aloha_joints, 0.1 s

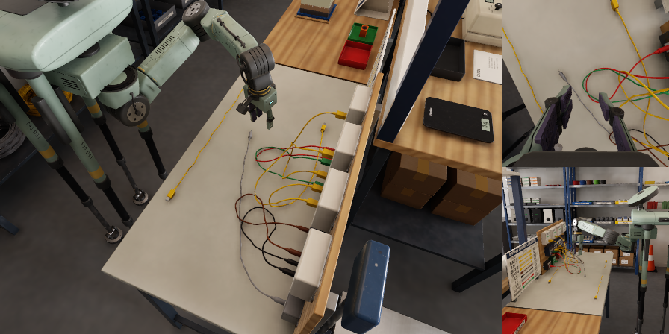R joints -72 114 73 110 -108 -104 -108, 642 132 979, 1 21 -98, 92 -38 -7, 46. Torso joints 589. Base. Camera 882 -548 1664, -23 56 -79, 92 38 0
[-1.258, 1.983, 1.273, 1.919, -1.890, -1.822, -1.889, 0.38, 0.589, 0.000, 0.000, 0.000]

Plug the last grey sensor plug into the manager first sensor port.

[-1.349, 1.964, 1.310, 1.989, -1.899, -1.795, -2.010, 0.38, 0.588, 0.000, 0.000, 0.000]
